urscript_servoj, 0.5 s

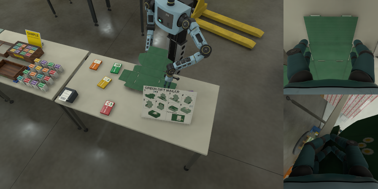R joints -9 7 -39 70 119 -45 -164, 285 119 812, 21 98 -7, -51 17 84, 0, tips 18 -7 131, 19 6 131, -19 7 132, -19 -5 130. L joints 22 69 -49 104 65 -71 -123, 392 358 856, 1 -2 -100, 89 45 0, 112, tips 19 64 131, 19 -64 131, -19 -64 131, -19 64 131. Torso joints 794. Base. Camera 1201 993 2190, -34 -44 -83, -75 66 -4
servoj([-0.1571, 0.1211, -0.6730, 1.2255, 2.0683, -0.7904, -2.8579]) # right
rq_move(255) # right
set_thumb([0.018, -0.007, 0.131]) # right
set_index([0.019, 0.006, 0.131]) # right
set_middle([-0.019, 0.007, 0.132]) # right
set_ring([-0.019, -0.005, 0.130]) # right
servoj([0.3883, 1.2110, -0.8498, 1.8170, 1.1325, -1.2379, -2.1425]) # left
rq_move(0) # left
set_thumb([0.019, 0.064, 0.131]) # left
set_index([0.019, -0.064, 0.131]) # left
set_middle([-0.019, -0.064, 0.131]) # left
set_ring([-0.019, 0.064, 0.131]) # left
set_torso([0.794])
set_base([0.000, 0.000, 0.0000])

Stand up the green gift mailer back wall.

servoj([-0.1369, 0.1330, -0.7111, 1.2851, 2.0133, -0.6908, -2.7564]) # right
set_thumb([0.018, -0.005, 0.130]) # right
set_index([0.019, 0.000, 0.129]) # right
set_middle([-0.019, 0.001, 0.129]) # right
set_ring([-0.019, -0.004, 0.129]) # right
servoj([0.3511, 1.1361, -0.8931, 1.6727, 1.0724, -1.1533, -2.1974]) # left
set_ring([-0.019, 0.063, 0.131]) # left
set_base([0.000, 0.000, 0.0006])
